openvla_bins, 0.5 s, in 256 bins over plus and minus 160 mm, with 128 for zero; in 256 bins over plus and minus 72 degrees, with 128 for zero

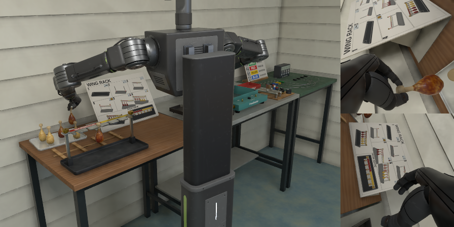R 81 -144 1910, -27 63 73, -93 -35 -4, 50, tips 12 8 105, 20 71 105, 5 70 105, -8 34 55, -18 33 50. L -534 -28 1746, -52 64 57, -54 28 -79, 6, tips 13 -25 104, 13 -50 105, 6 -37 55, -8 -33 49, -18 -33 44. Base. Camera 1534, -2 -95 -32

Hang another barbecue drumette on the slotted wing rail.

128 128 128 128 128 128 158 128 128 128 128 128 128 128 128 128 128 128 128 128 128 128 128 110 121 128 128 128 0 129 128 128 128 128 128 128 127 126 128 127 127 128 127 128 128 128 128
